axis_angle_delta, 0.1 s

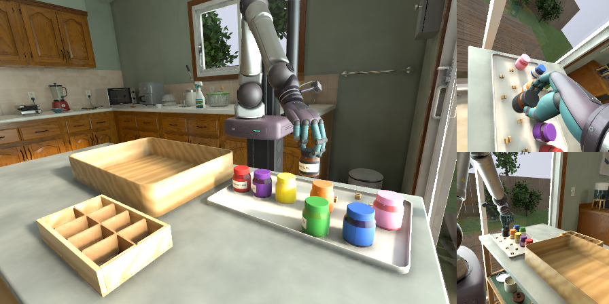R 408 379 123, 5 7 -100, 63 77 8, 37, tips 15 22 124, 23 75 125, 6 74 125, -10 40 61, -21 40 54. Base. Camera 1014 546 298, -78 -56 -27, -57 82 -5

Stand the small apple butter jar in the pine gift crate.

position: 5.4 -3.1 2.9; rotation: 0.04 0.02 -1.00 4.3; gripper: 2.2; thumb: 0.3 2.7 -0.8; index: -0.1 -1.4 -0.3; middle: 0.0 -1.2 -0.4; ring: 0.0 0.1 -0.3; little: 0.0 0.0 -0.1
base: 0.0 0.0 0.0
